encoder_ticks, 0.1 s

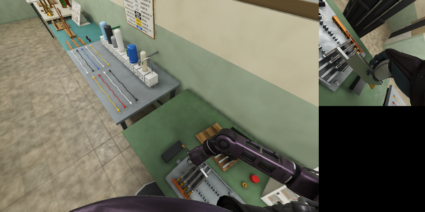R joints 16 59 -52 123 74 -66 -94, 284 -151 184, 31 7 -95, -68 71 -18, 4, tips 14 33 102, 19 51 104, 3 50 104, -9 34 55, -18 32 50. Torso joints 903. Base. Camera 124 2 795, 59 4 -80, 6 -100 0
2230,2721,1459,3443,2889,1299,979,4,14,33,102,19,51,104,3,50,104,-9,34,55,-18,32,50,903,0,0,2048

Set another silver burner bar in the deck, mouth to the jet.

2308,2711,1332,3456,2897,1217,840,0,14,44,98,18,45,102,3,46,102,-9,34,55,-18,32,50,904,0,0,2048
